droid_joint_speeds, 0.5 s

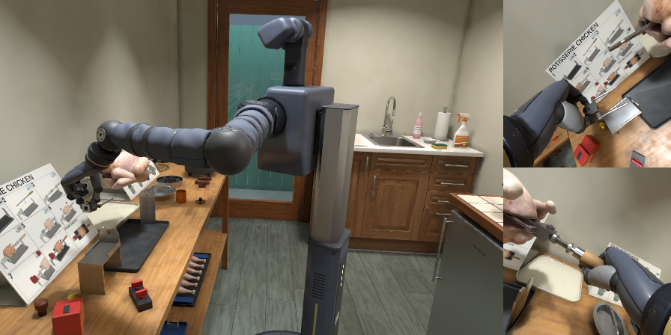R joints 68 24 -90 99 4 -48 88, 609 68 208, 39 36 -85, 82 27 50, 0, tips 39 76 92, 20 37 70, 6 36 68, -9 33 62, -21 32 58. L joints 96 113 -97 115 76 -54 24, 380 554 254, 1 -5 -100, -96 -29 0, 7, tips 15 -31 124, 15 -61 125, 7 -45 63, -10 -43 56, -22 -42 51. Torso joints 818. Base. Camera -395 1115 613, 45 -85 -27, -88 -48 4

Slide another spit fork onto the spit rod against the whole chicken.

[0.07, -0.15, -0.13, -0.40, 0.17, 0.65, -0.19, 1.00, 0.000, 0.000, 0.000, 0.000, 0.000, 0.000, 0.000, 0.000, 0.000, 0.000, 0.000, 0.000, 0.000, 0.000, 0.000, 0.01, 0.06, -0.13, -0.07, -0.17, 0.08, 0.21, 1.00, 0.000, 0.000, 0.000, 0.000, 0.000, 0.000, 0.000, 0.000, 0.000, 0.000, 0.000, 0.000, 0.000, 0.000, 0.000, -0.001, 0.000, 0.000, 0.000]
